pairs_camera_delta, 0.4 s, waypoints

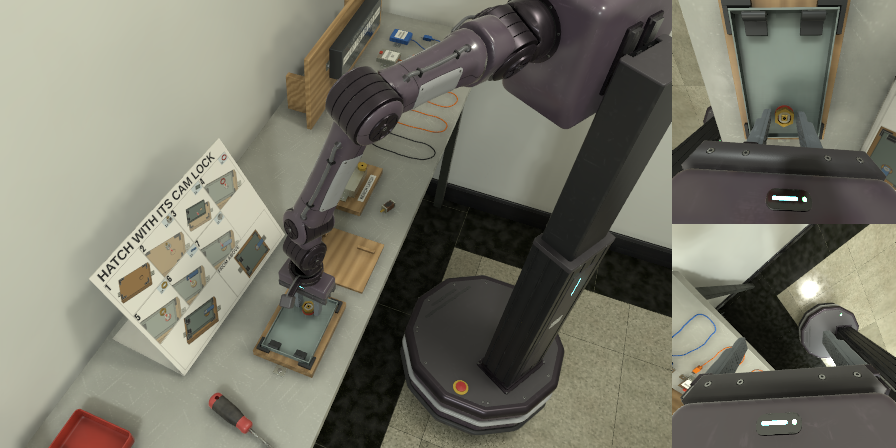R 596 -528 1709, -1 63 78, 60 63 -50, 110. L -60 178 1302, 0 63 78, -88 -36 30, 37. Base. Camera 2025, 1 -63 -78

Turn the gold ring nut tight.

R: position x=+0 y=+0 z=+0 | L: position x=+0 y=+0 z=+0 rotation rx=+0.1 ry=-15.0 rz=-18.6 grip=-1 | base forward=+0 left=+0 turn_left=+0.0
